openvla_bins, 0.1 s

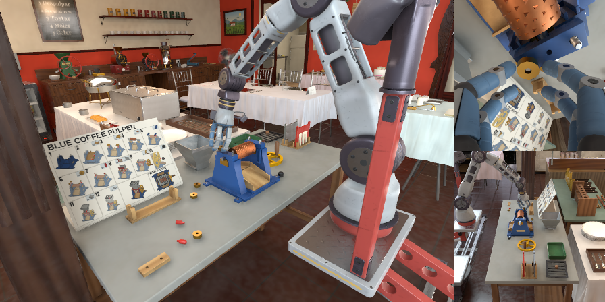R -35 -20 1018, -22 93 31, 27 36 -89, 31, tips 19 -24 146, 18 24 146, -18 23 146, -18 -24 147. Base. Camera 550, -3 -92 -38

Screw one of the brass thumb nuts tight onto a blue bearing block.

128 128 128 128 127 128 63 128 128 128 128 128 128 128 128 128 128 128 128 128 128 128
